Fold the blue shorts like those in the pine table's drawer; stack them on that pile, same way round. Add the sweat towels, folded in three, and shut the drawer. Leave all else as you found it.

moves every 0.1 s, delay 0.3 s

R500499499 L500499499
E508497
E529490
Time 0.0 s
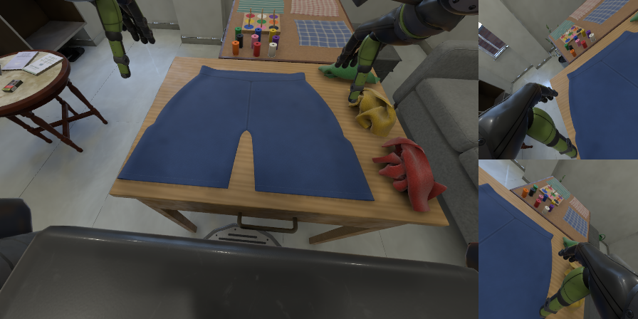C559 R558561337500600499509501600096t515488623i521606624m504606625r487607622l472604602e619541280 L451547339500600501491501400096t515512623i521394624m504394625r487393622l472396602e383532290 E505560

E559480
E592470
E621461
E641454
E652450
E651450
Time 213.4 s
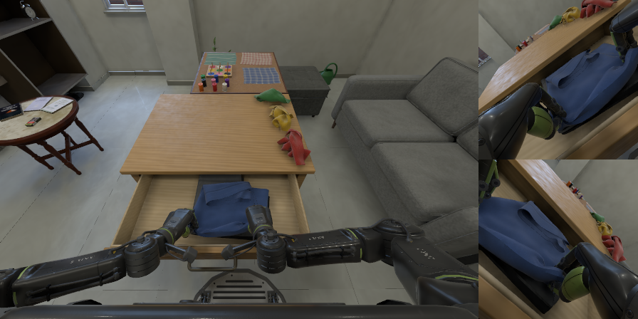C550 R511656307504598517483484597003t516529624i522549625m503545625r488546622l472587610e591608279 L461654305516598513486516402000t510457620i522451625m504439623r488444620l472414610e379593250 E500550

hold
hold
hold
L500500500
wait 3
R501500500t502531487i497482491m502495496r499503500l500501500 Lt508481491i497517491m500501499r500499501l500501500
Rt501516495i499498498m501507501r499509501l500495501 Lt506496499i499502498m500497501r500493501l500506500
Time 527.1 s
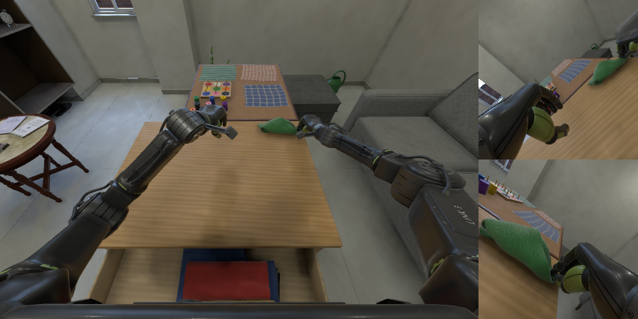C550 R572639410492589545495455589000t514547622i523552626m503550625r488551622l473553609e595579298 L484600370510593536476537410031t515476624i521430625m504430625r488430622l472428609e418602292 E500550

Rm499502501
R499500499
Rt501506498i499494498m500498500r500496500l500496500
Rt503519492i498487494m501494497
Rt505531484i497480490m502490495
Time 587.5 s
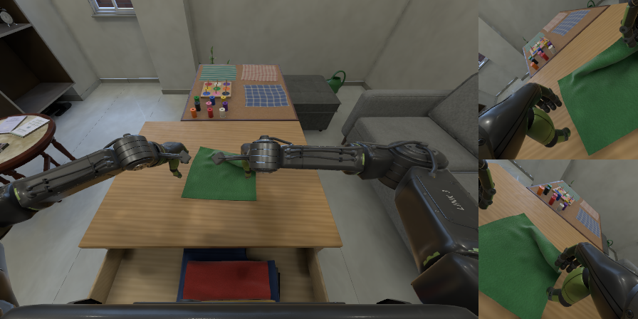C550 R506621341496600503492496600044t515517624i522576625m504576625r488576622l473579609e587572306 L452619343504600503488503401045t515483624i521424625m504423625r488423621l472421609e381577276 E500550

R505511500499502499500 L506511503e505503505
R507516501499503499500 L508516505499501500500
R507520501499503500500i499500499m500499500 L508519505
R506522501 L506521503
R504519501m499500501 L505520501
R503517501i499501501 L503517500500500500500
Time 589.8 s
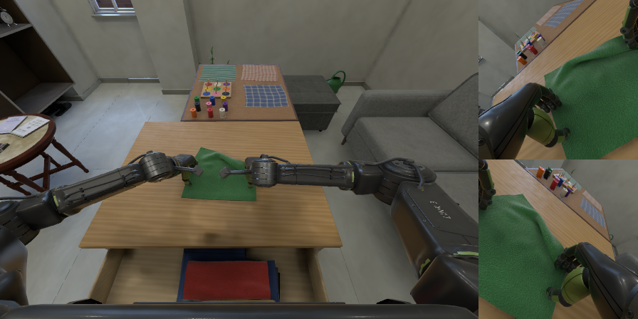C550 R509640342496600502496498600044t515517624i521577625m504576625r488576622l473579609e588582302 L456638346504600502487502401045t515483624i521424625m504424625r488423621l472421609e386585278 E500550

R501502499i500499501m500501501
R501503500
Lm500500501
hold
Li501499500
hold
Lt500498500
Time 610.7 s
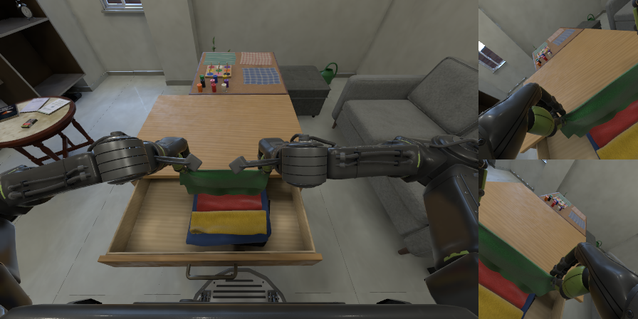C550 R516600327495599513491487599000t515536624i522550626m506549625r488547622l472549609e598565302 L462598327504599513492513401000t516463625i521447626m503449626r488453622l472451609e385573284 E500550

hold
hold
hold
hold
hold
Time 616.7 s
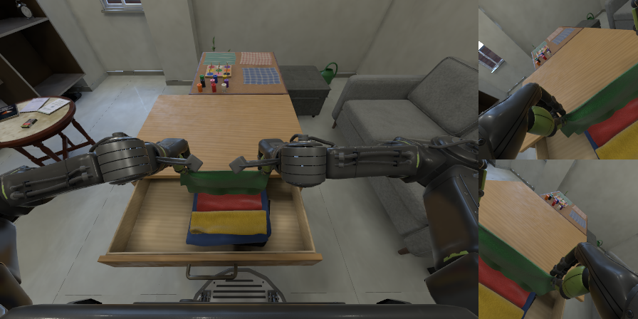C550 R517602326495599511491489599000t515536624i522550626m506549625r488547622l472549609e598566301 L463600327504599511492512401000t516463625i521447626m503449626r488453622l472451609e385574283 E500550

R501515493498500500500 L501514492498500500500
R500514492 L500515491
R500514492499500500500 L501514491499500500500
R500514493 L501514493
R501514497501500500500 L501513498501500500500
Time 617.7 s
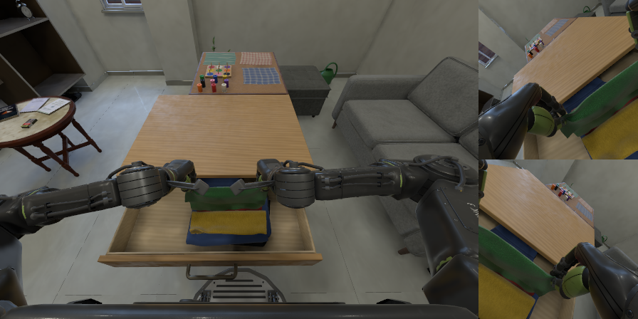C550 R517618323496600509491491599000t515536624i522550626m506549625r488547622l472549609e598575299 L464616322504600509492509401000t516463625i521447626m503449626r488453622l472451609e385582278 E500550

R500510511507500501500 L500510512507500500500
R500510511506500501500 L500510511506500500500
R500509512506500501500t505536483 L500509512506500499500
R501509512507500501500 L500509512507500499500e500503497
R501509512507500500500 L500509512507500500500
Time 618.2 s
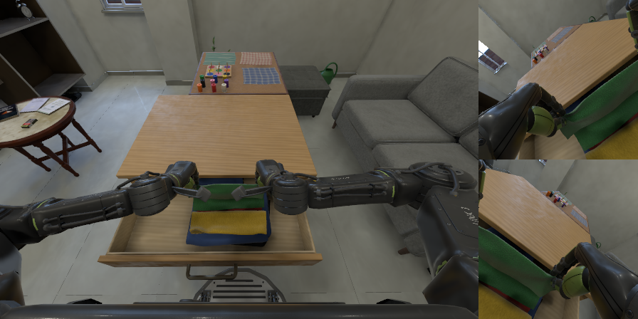C550 R516625330495598521491479597000t515536624i522550626m506549625r488547622l472549609e599579296 L464623330505598521492521403000t516463625i521447626m503449626r488453622l472451609e385586275 E500550

R500509512507500500500t505536482 L500509511507500500500
R500509512507500501500m499489494 L500510511507500499500
R500510511507500501500 L500510511508500499500
R501508510507500501500e499505498 L500508510507500499500
R500507508507500501500e499504499 L501507508506500499500
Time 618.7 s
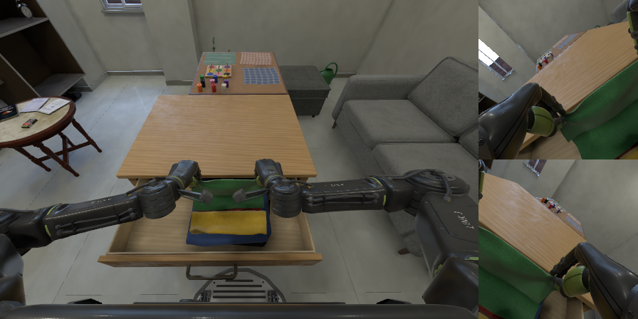C550 R516631338494594534491466594000t515537624i522551626m506549625r488547622l472549609e599583295 L464629338506594534492534406000t516463625i521447626m503449626r488453622l472451609e385589273 E500550

R501505507505500501500 L500505506505500500500
R500503504503500501500 L500503504504500500500
R501501502502500500500
hold
hold
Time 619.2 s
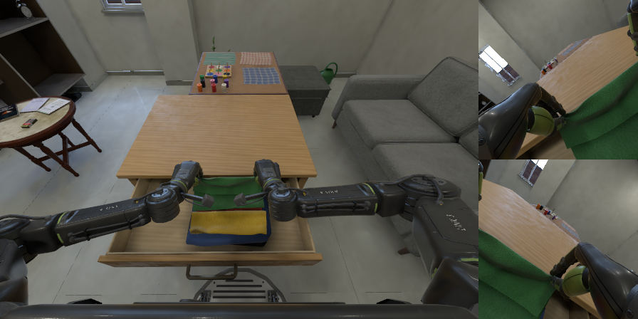C550 R516634343492590542491457590000t515537624i522551626m508549625r488547622l472549609e598585294 L464632342507590542493543410000t516463625i521447626m503448626r488453622l472451609e386592272 E500550

hold
R500500499502500500500 L500502500502500500500
R500502499504500501500 L500504500504500500500
R501505499505500501500 L500506499506499499500
R501505498506500501500 L500506498507499499500
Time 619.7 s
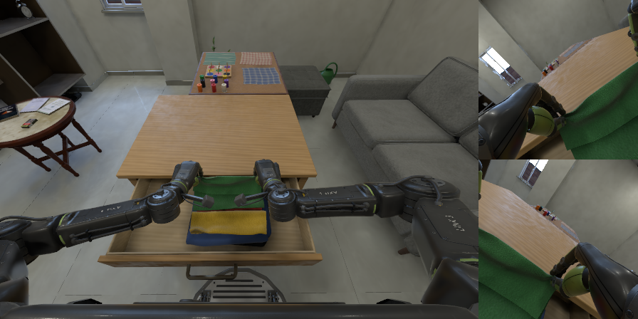C550 R516635343492589545491454589000t515537624i522551626m508549625r488547622l472549609e598586294 L464633343507589545493545411000t516463624i521446626m503448626r488453622l472451609e386592271 E500550

R501504495507500501500 L500506495507500500500
R500504491508500501500 L500504491508500500500
R501503488508500500500 L500502488508500499500
R500501486507500501500 L501501486507500499500
R500501485506500501500e499507496 L501501486506500500500
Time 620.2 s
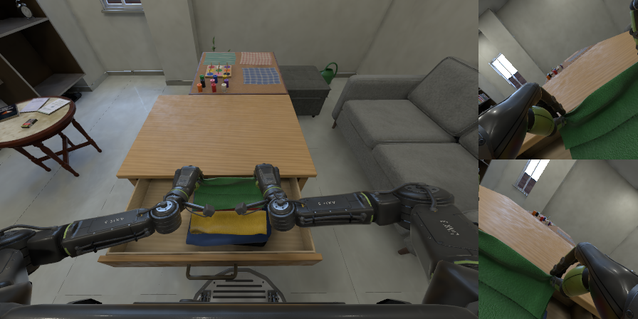C550 R517638341491583556492444582000t515537624i522551626m508549625r488547622l472549609e598591291 L463636341507582556494557418000t516462624i521446626m503448626r488453622l472451609e387596267 E500550

R501501486505500501500 L501501486505500500500
R501501486505500500500 L500501486505500500500e498501493
R501501486504501500500 L500500486505500500500
R500501488503500501500 L500501487503500500500i497524489
R500501490503500501500 L501501489502500499500
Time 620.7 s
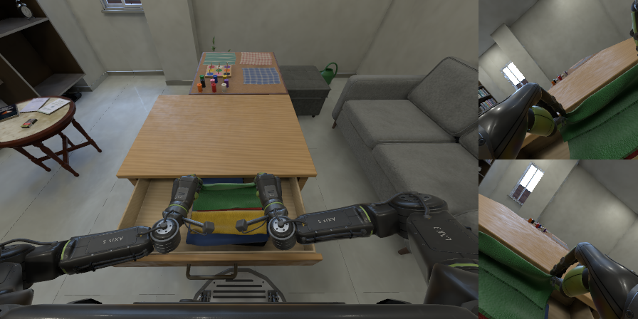C550 R517638335490577563492436577000t515537624i522551626m508549625r488547622l472549609e598595288 L463637335508577564494564423000t516462624i521446626m503448626r488453622l472451609e386599262 E500550

R500501492502500500500 L501500492
R500501494 L500500495501500500500
L500500497
hold
hold
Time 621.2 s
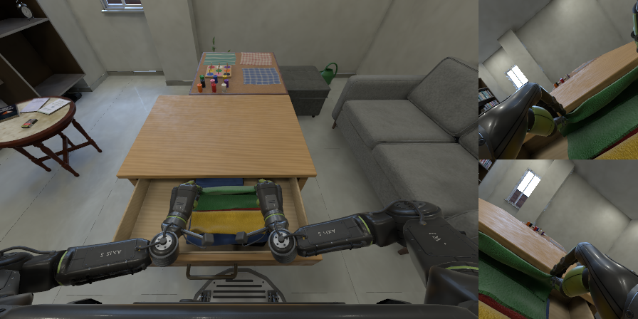C550 R517639330490574566493433574000t515537624i522551626m508549625r488547622l472549609e597598286 L463637330509574567495567426000t516462624i522446627m503448626r488453622l472451609e386600259 E500550

hold
hold
hold
R501499500
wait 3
R500498498501500500500
R500496497 L500500498
R500495495 L501500496501501500500
R500494494501500500500 L501500495
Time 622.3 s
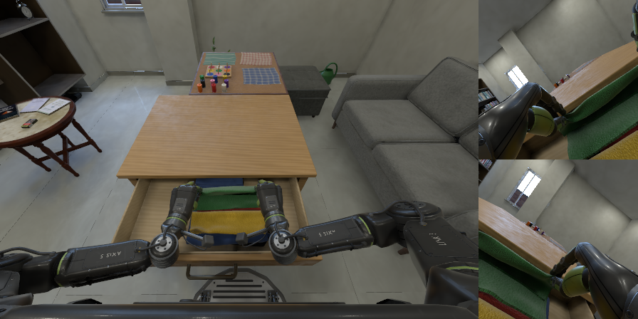C550 R517639330490574567493433574000t515537624i522551626m508549625r488547622l472549609e597598286 L464638330509574567495567426000t516462624i522446627m503448626r488453622l472451609e386600259 E500550

R500495492 L500501495501500500500
R500497492501500500500 L500501495501500500500
R500499492501500500500 L501502495501500500500
R500500492501500500500e498502501 L501502495501500500500
R500500493501500500500 L500503495
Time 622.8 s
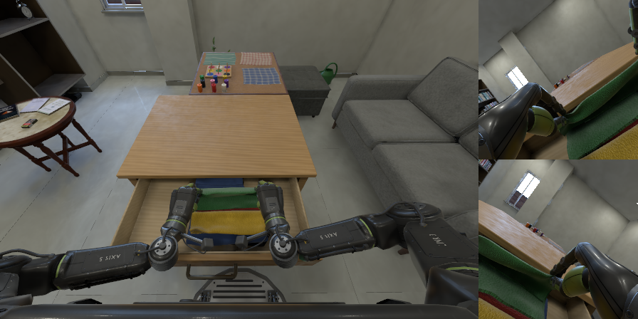C550 R517637327490573567493432573000t515537624i522551626m508549625r488547622l472549609e597598285 L464638328509573568494568427000t516462624i522446627m503448626r488453622l472451609e386600258 E500550

R500500494 L500503495501500500500
R501501495501500500500 L500502496
R501501496 L501501497501500500500
hold
L500500499
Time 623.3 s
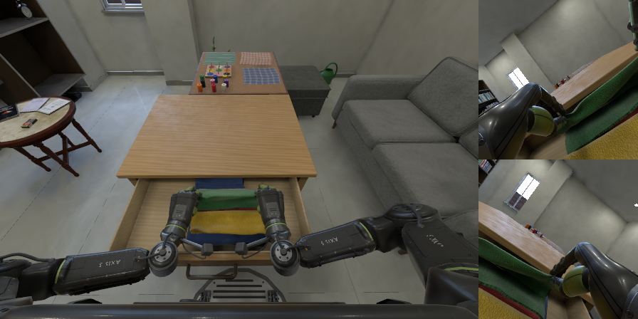C550 R516637324490572569493431572000t515537624i522551626m508549625r488547622l472549609e597599284 L464640326509572569494569428000t516462624i522446627m503448626r488453622l472451609e386601256 E500550

hold
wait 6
R500501498 L500501499
R501503497501500500500 L500502498
R501506497 L501503497501500500500
R501508497501500501500 L501504497
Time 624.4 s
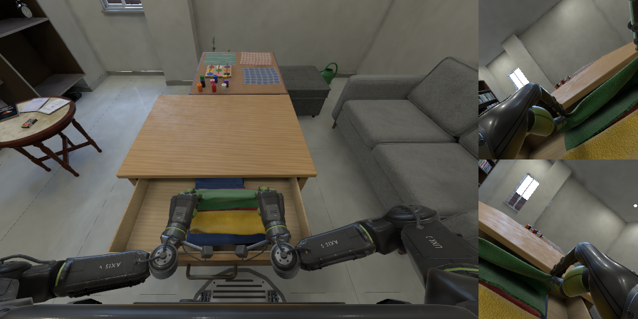C550 R517637323490572569493430571000t515537624i522551626m508550625r488547622l472549609e597600284 L464640325509572569494570429000t516462624i522446627m503448626r488453622l472451609e386601256 E500550

R501508497501500501500 L500505497501500500500
R501508498 L500505498
R500508500 L500504499
R500508500 L500504499
R500508501 L500504499
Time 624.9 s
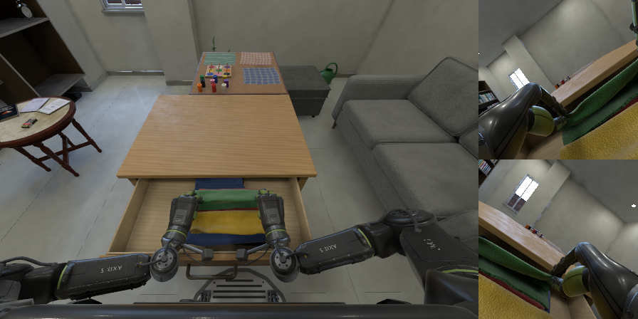C550 R517641322489570570493429570000t515537624i522551626m508550625r488547622l472549609e596602282 L464643324509571570494571430000t516462624i522446627m503448626r488453622l472451609e386602255 E500550

R500508501e496501501 L501504500
R500508501 L501503500
R500508502 L500503500
R501507503 L500503500
R501505503 L500503501
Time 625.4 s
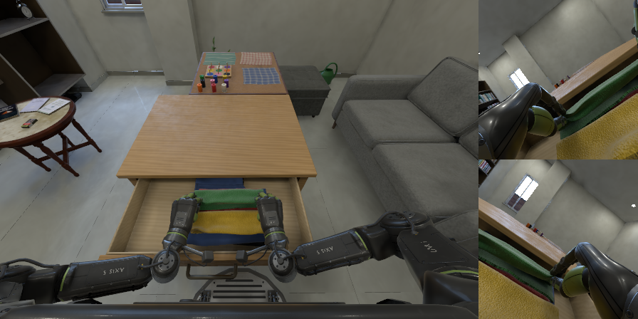C550 R517646323489570570493429570000t515537624i522551626m508550625r488547622l472549609e595603282 L464646324509571570494571430000t516462624i522446627m503448626r488453622l472451609e387603255 E500550

R501504502
R500503501 L500501500
L500500500
hold
hold
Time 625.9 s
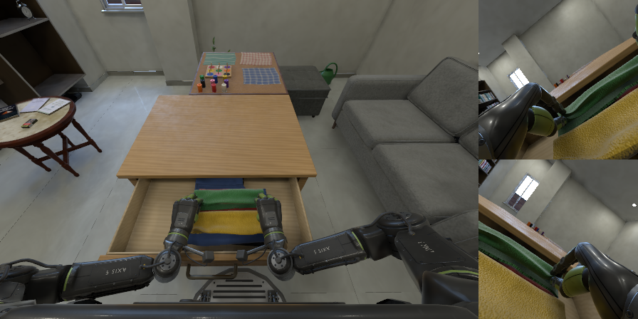C550 R517649324489571570493429570000t515537624i522551626m508550625r488547622l472549609e594604282 L464647324509571570494571430000t516462624i522446627m503448626r488453622l472451609e388604255 E500550

Rt504531485i496480490m497491495r500502500l500501500 Lt503467484i497521491m502508495r499498500l500498500
Rt502515494i498495497m497501498r500507500l499507501 Lt501484493i498505497m501498498r499490501l499493501
Rt500496499i499511499m497514500r500517500l499517501 Lt499505499i499491499m501488500r500485500l499483501
Rt500488501i499516500m498515500r500519500l500519500 Lt499513500i500486499m501488499r500485500l500482500
Rt500485502i499516499m498515500 Lt499515501i500486499m501487500r501491499
Rt500490501i499509500m499508500l501506499 Li500492500m500493500r500492500l501493499
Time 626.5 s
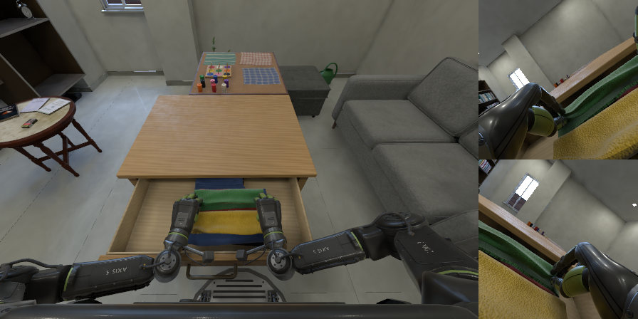C550 R517649324489571570493429570002t515538623i522555626m505555625r488555622l471557610e594604282 L463647324509571570494571430004t516462623i521443626m503443625r487444622l471443610e388604255 E500550

Rt500497500i500502500m500503500 Lt500503500i500498500r500495500
Ri500499500
Rm500499500 Lt500499500i500501500
hold
hold
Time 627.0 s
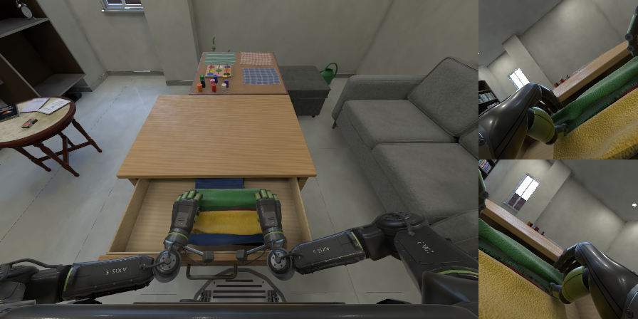C550 R517649324489571570493429570028t515525624i521568625m504568625r488569622l472570609e594604282 L463647324509571570494571430028t515475624i521432625m504431625r487431622l472429609e388604255 E500550

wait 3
R500498499 L501499499
R500497498499500499500 L501497497499500500500
R501496496498500499500 L501496495498500500500
R501494494497500500500 L500495493497499501500e497496502
R501493492496500500500 L500494491496499501500
R500494491496500500500 L501494491496500500500
R500495491496500499500 L501494491496500500500
R500494492496500499500 L500493493496500500500
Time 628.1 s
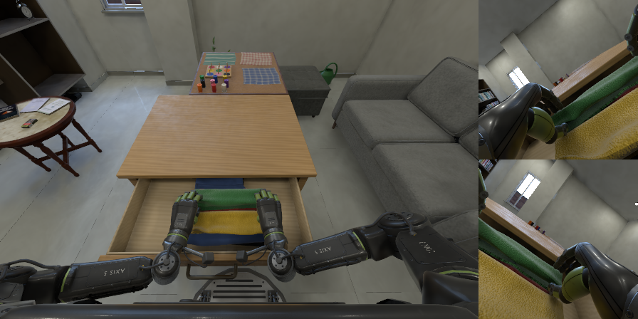C550 R517648322490573568493432573029t515525624i521568625m504568625r488569622l472570609e596603281 L464646322508573568494568427028t515475624i521432625m504431625r487431622l472429609e387603255 E500550

R500492494496500500500e501497503 L500492495496500501500
R500491496495500500500e501495505 L500491496495500501500
R501491498495500499500 L501491497495500500500
R501491498496500499500 L500490499495500500500
R500491499496500500500 L500491500496500501500
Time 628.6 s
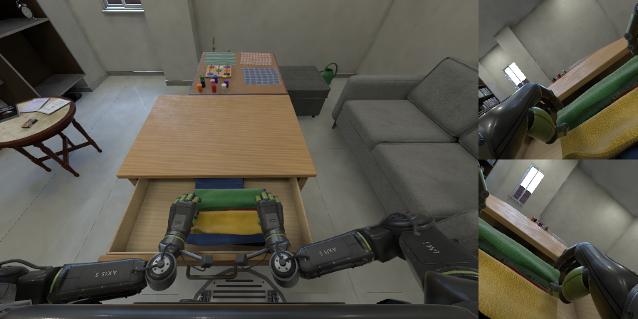C550 R517644318491578562492438578029t515525624i521568625m504568625r488569622l472570609e597602282 L464642318508578562494562422028t515475624i521432625m504431625r487431622l472429609e385600254 E500550

R500493499497500500500 L501493500497500500500
R500496500498500500500 L501496499
R500498500
hold
hold
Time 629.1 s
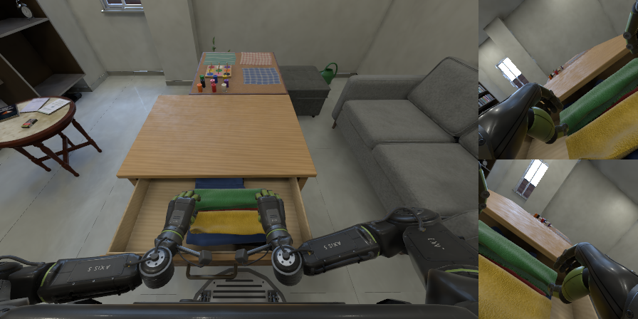C550 R517641317491583556492444582029t515525624i521568625m504568625r488569622l472570609e598600283 L464639317508583556494556417028t515475624i521432625m504431625r487431622l472429609e383599255 E500550

Lt504498500i500496500
Lt527487498i501477500m500487504r500495501
Lt547467486i503452492m500459503r498473502l497491500
Lt545449469i505439478m500431487r497454496l492473494
Lt520442458i504454475m501437476r496443483l490458483
Lt493452462i503476481m501461476r497454476l493465482
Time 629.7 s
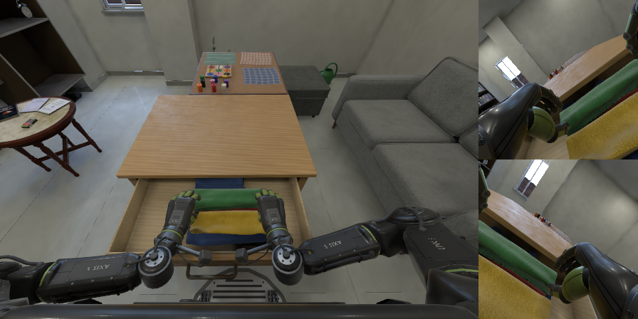C550 R517641317491583555492444582029t515525624i521568625m504568625r488569622l472570609e598600283 L464639317508583556494556417034t533468624i522416626m504422628r487427623l472428609e383599255 E500550

Lt486473479i501491491l496477483
Li501495495m500494494r499488489
Lt495496497m500497497r500495495l499495495
Rt504502500i500504501m500501500 Lt498498499
Rt528515497i501524500m500513504r500505501l500501500 Lt499499500
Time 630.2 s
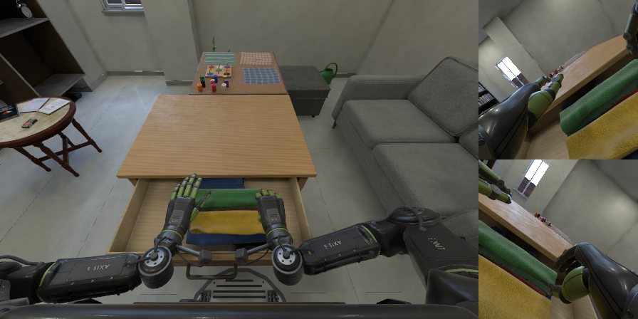C550 R517641317491583555492444582029t515525624i521568625m504568625r488569622l472570609e598600283 L464639317508583556494556417030t558398575i527358598m504348604r482357600l461379587e383599255 E500550

Rt547535485i503547492m500542503r498527502l498509500 Ll500499498
Rt545551469i505560478m500569487r497546496l493526495 Lt500501501
Rt519558458i504545476m501564476r496557483l490541485 Lt501501500l500500499
Rt494546464i503524482m501534481r497546476l492538480 Lt499500500l500501501
Rt486526480i501510490m501511490r498526481l496523483
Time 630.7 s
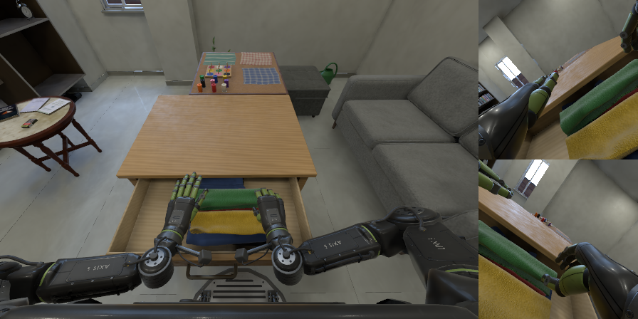C550 R517641317491583555492444582043t563557611i524616618m504613628r486596624l469582609e598600283 L464639317508583556494556417030t556396574i527357597m504346602r482355597l460377584e383599255 E500550

Rt490510493i501506494m500505494r499511489l498510490
Rt495503498m500506493r500505495l499504495
R501499499500499500500 L500499500500502501500t501500500
R501500499499496500500t498501500 L500500500499504501500
R502501499498493499500 L499501499498507501500
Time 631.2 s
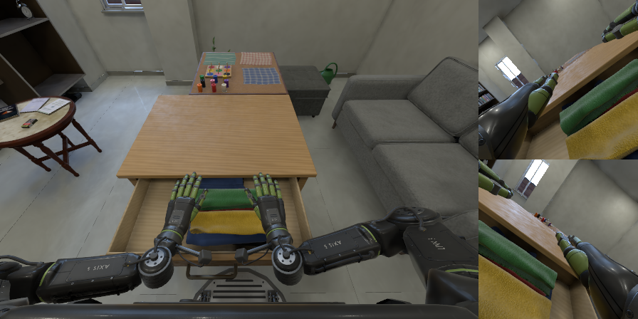C550 R517641317491583555492444582029t558603575i527643597m504650605r482643599l461621587e598600283 L464639317508583556494556417030t555396574i527357597m504346602r482355597l460377585e383599255 E500550

R502502499498489498500 L498502499497511501500
R502502499498487499500 L498502499497513501500
R502503499498487499500t501500500e518479501 L498503499498514501500
R502503499498486499500 L499503499498514501500
R502503500498486499500t499500500 L499503500498513501500
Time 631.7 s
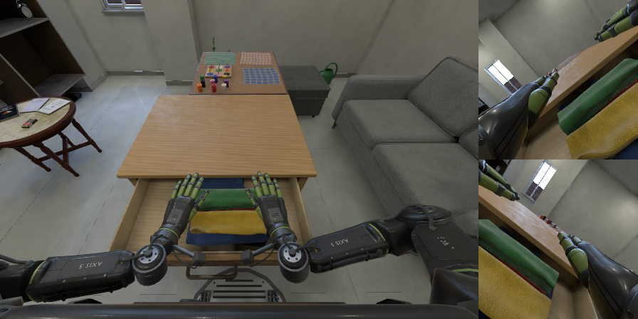C550 R517642316486584552480446582030t556604574i527644597m504653602r483645597l460622586e604594282 L463640317513585552482553417030t556396574i527357597m504346602r482355597l460378585e379591255 E500550

R502503500497487499500t497501500 L498503500498513501500
R502503500498487498500t496501500 L498504500497513501500
R502504500498486498500t499500500 L499504500498514501500
R501504501498486499500t502499500 L499504501498514501500
R501504501498487499500e507485501 L499504501498513502500
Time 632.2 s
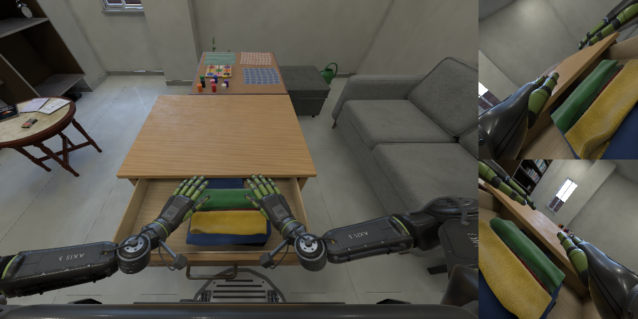C550 R518644316476587543459451577029t555604574i527644597m504653602r483645597l460622586e611584282 L463642316523587544460549423030t556396574i527357597m504346602r482355597l460378585e374582254 E500550

R501504501499487499500t501500500e505487501 L499504500499513502500
R501504501499487499500e505489500 L499504500499513501500
R501504501499486499500e504491499 L499504501499514501500
R501505502499486499500e503493499 L500505502498514501500
R501505503499487499500 L499505503499513501500
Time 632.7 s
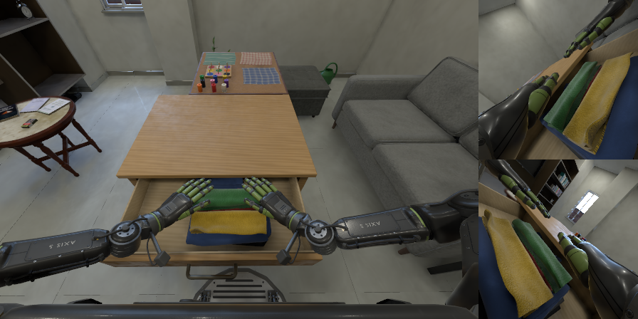C550 R518647316469589534439454565030t556604574i527644597m504653602r483645597l460622586e615577281 L463645316530589534440546434030t556396574i527357597m504346602r482355597l460378585e372578254 E500550

R500505504499487499500 L500505504499513501500
R500505505499486499500 L500505505499514501500
R500505506499486499500 L500505506499514501500
R500506506499486499500 L500506506499514501500
R500507507499486498500 L500506507499513501500e507509510
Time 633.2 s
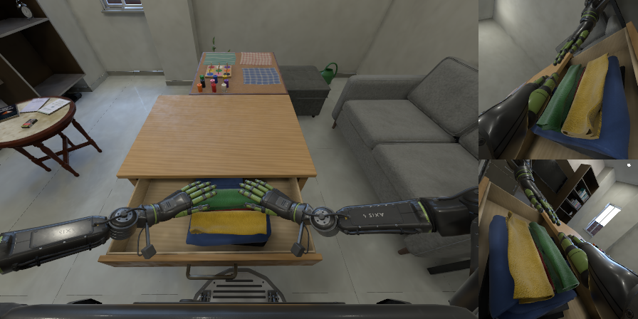C550 R518650317464590524424457548030t556604574i527644597m504653602r483645597l460622586e616575281 L463648318535590524424543451030t556396574i527357597m504346602r482355597l460378585e373578258 E500550

R502508507500487498500 L500506508499513501500e508510511
R502506507500488499500 L499506507499513501500
R501505507500489499500 L499505507500512501500
R500504506500490499500 L500504506500509501500
R499503503500493500500 L500503504500506501500
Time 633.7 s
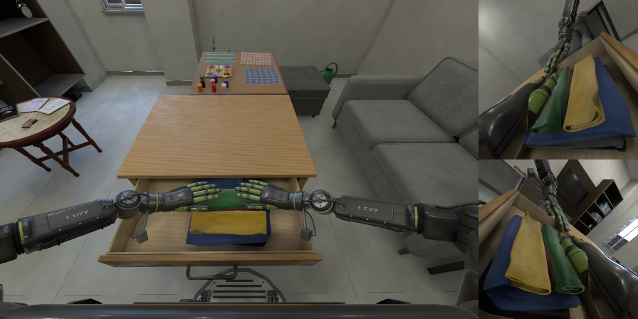C550 R518654321462592512413460527030t556604574i527644597m504653602r483645597l460622586e615588274 L462652321538592513413540472030t556396574i527357597m504346602r482355597l460378585e377583264 E500550

R500501502500496500500 L500502502500504501500
hold
hold
hold
R500500499 L500500499
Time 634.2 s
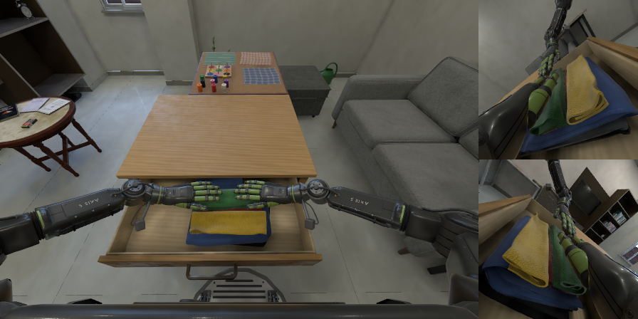C550 R518656323461592507409461515030t556604574i527644597m504653602r483645597l460622586e612591275 L462654323538592507409539484030t556396574i527357597m504346602r482355597l460378585e379584267 E500550

R500503499 L500502499
R500505499 L501504500
R500505500 L501505500
R501505500 L500505499
R501505499 L500505499
R500505499 L500505499
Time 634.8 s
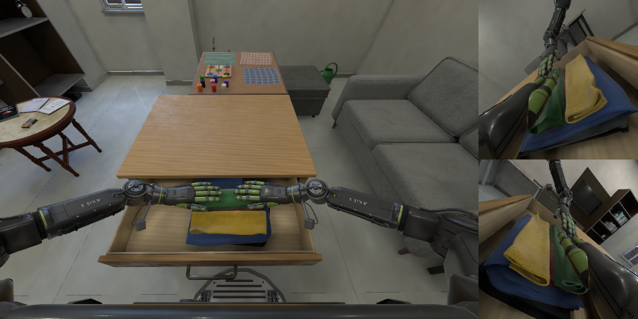C550 R518658323461592507409461515030t556604574i527644597m504653602r483645597l460622586e611592275 L462656323538592507409539483030t556396574i527357597m504346602r482355597l460378585e380586268 E500550

R500505499 L500505499
R500505500 L500504499
R500505500 L501504499
R500505499 L501505500
R500505499 L500505500
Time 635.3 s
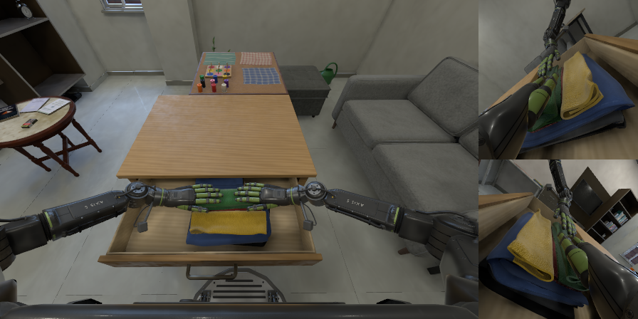C550 R518661323461592507409461516030t556604574i527644597m504653602r483645597l460622586e610594275 L462659323538592507409539483030t556396574i527357597m504346602r482355597l460378585e381587268 E500550

R500504499 L500505499
R500504499 L500504499
L500502499
hold
R501499500
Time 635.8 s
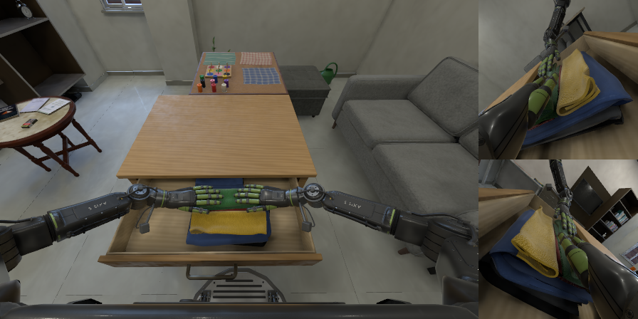C550 R518664323461592507409461515030t556604574i527644597m504653602r483645597l460622586e609596274 L462662323538592507409539483030t556396574i527357597m504346602r482355597l460378585e382589268 E500550

hold
L500500499
R500502499 L500502499
R500504499 L501504499
R500505500 L501504500
R500505500 L500504500
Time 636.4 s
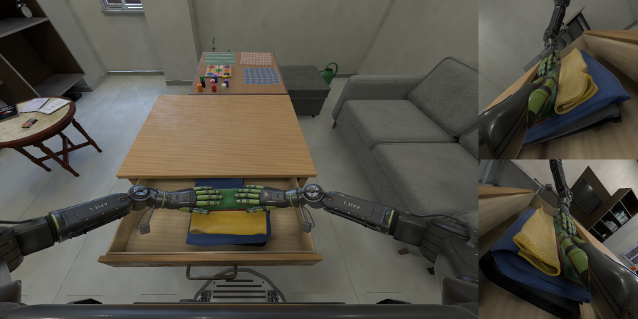C550 R518665323461592507409461516030t556604574i527644597m504653602r483645597l460622586e609596274 L462663323538592507409539483030t556396574i527357597m504346602r482355597l460378585e382590268 E500550

R500505499 L499505499r500501501
R501504499 L500505499
R501504499i500499501 L500504499
R500504499r499499501 L500504499r500502502
R500504499 L500504499
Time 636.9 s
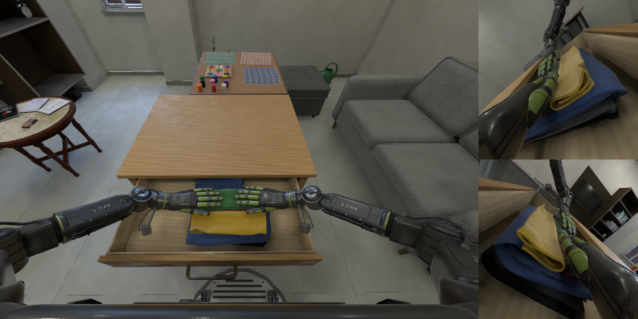C550 R518668323461592507410460515030t556604574i527644596m505653601r483645597l460622585e607598274 L462666323538592508410539483030t556396574i527356597m504346602r482354596l460377585e384592268 E500550

R500505499m500500501 L500505500r500503503
Ri501498502 Lr500503504
R501502499m500499502 Lm500501501r500504505
Li499501501
Ri501498502m500498502r499498502
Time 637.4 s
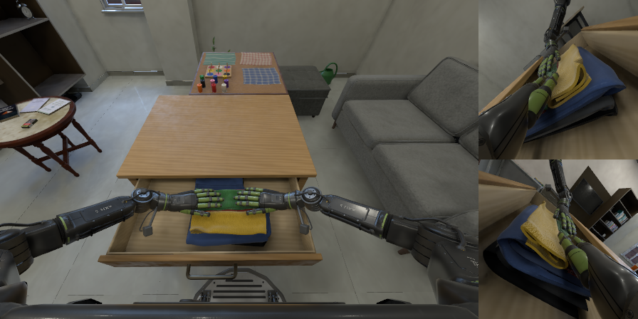C550 R518670323460592507410460515031t556604574i526644596m504655601r482646596l460623585e606600273 L462668324539592508410540483030t556396574i527356596m504346601r482354595l460377585e385593268 E500550

Rm500499501 Lm500502501r501504505
R501502499m500499501 L499502499
R501503499m500498502 L499503499i500501501l499500500
R501503499r500498503l499500499 L499504499
R501504499 L499504499m500501502r500504505
R501504499i501499502 L499504499r500505505
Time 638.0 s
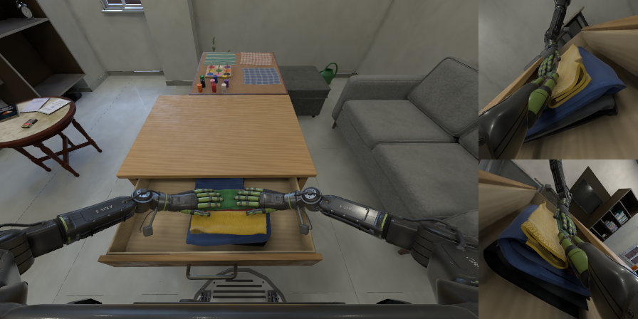C550 R518670323460591507410460515030t556604574i527643596m504654601r482645596l460623585e606600273 L463668324539592508410540483030t556396574i526356596m504347601r482354597l460377585e385593268 E500550

R501504499r500497503 Li500502502r500505505
Rl500500501 Lr500505505
Rm501497503 L499504499m500502502l500500501
Ri500497503l501500501 Li500502502r500505505
Ll501501501
